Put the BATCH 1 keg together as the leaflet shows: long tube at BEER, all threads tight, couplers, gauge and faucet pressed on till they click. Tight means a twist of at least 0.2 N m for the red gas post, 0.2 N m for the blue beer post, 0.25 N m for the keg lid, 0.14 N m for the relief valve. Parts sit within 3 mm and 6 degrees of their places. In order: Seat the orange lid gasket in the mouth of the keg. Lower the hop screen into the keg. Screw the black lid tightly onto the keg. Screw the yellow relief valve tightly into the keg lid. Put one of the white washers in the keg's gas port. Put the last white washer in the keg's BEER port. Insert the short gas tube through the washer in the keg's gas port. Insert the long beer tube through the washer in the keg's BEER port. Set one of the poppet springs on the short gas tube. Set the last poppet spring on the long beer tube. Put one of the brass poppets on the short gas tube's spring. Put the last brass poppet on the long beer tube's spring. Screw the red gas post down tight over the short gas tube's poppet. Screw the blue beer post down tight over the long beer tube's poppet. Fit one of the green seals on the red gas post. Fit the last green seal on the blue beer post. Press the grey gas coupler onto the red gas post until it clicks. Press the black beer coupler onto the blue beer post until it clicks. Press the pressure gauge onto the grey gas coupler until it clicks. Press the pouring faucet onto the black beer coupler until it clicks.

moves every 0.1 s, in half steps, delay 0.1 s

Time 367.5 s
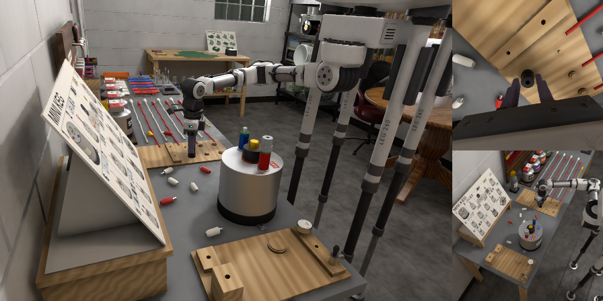C526 R478626496501600500505500600032e544561558

hold
R500504500
hold
R500500500500500500483
hold
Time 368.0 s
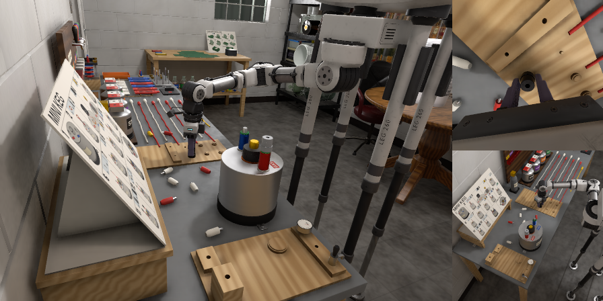C526 R478628496500600500505500600032e544562558

hold
hold
hold
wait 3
R502484496
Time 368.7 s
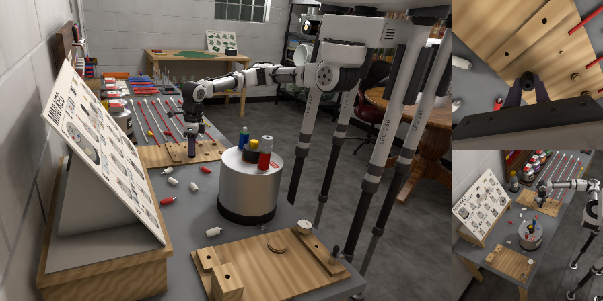C526 R478628496500600500505500600025e544562558

R508466488
R520444472e495472504
R534430457e490464501
R542422445
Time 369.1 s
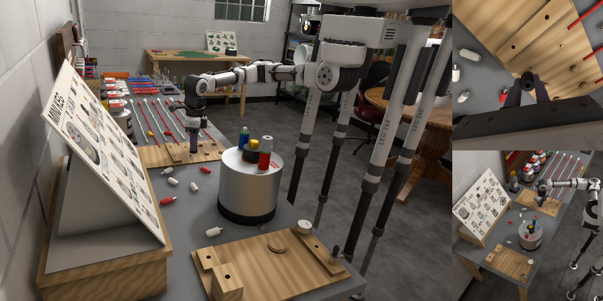C526 R482618491500600500505500600025e543557558

R545422439
R549424437
R549424437e474462485
R549426434
